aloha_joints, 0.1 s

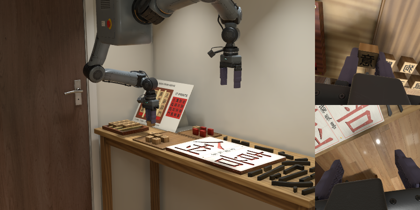R joints -32 107 16 130 -68 0 137, 325 -399 382, 0 0 -100, 0 -100 0, 94. L joints -23 11 12 103 -63 -73 69, 255 306 86, 0 0 -100, 26 -97 0, 33. Torso joints 717. Base. Camera -797 -2146 692, 40 90 -19, 91 -41 -2
[-0.400, 0.187, 0.213, 1.802, -1.094, -1.281, 1.208, 0.35, -0.557, 1.861, 0.283, 2.267, -1.190, 0.007, 2.389, 1.00, 0.717, 0.000, 0.000, 0.000]

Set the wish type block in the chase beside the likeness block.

[-0.482, 0.223, 0.315, 1.822, -1.137, -1.195, 1.180, 0.00, -0.559, 1.863, 0.284, 2.267, -1.189, 0.006, 2.390, 1.00, 0.717, 0.000, 0.000, 0.000]
